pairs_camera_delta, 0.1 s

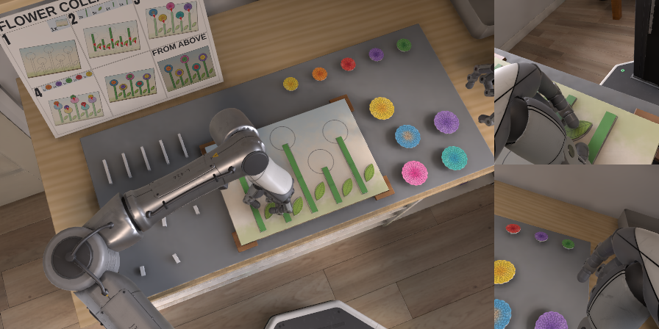R 472 -130 1021, -28 35 90, -16 -94 31, 40, tips 13 12 129, 16 89 130, 7 47 80, -11 44 72. L 37 96 1079, -18 53 83, -95 -30 -2, 9, tips 17 -33 122, 18 -68 123, 7 -47 79, -11 -43 71. Base. Camera 1089, 0 -31 -95

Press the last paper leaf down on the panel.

R: position x=+0 y=+0 z=+0 grip=+1 thumb thumb_x=+0 thumb_y=-1 thumb_z=+0 index index_x=-1 index_y=+0 index_z=+0 middle middle_x=+0 middle_y=+0 middle_z=+0 ring ring_x=+0 ring_y=+0 ring_z=+0 | L: position x=+0 y=+1 z=+4 rotation rx=+0.1 ry=+0.0 rz=+0.1 grip=+1 thumb thumb_x=+0 thumb_y=-1 thumb_z=+0 index index_x=+0 index_y=+0 index_z=+1 middle middle_x=-1 middle_y=-1 middle_z=+0 ring ring_x=+0 ring_y=+0 ring_z=+0 | base forward=+0 left=+0 turn_left=+0.0
